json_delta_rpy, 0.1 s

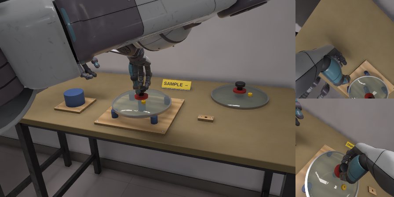R 739 -190 119, -1 1 -100, 100 -7 -1, 34, tips 22 31 153, 35 85 155, 8 85 154. L 811 68 154, -22 -79 -57, -15 -55 82, 43, tips 21 -27 153, 30 -89 155, 6 -90 154. Camera -171 -568 525, 85 33 -42, 34 -94 -5

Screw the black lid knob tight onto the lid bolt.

{"right": {"position": {"x": -0.1, "y": 0.6, "z": 0.2}, "rotation": {"roll": 0.1, "pitch": -0.1, "yaw": -11.9}, "grip": 0.16}}
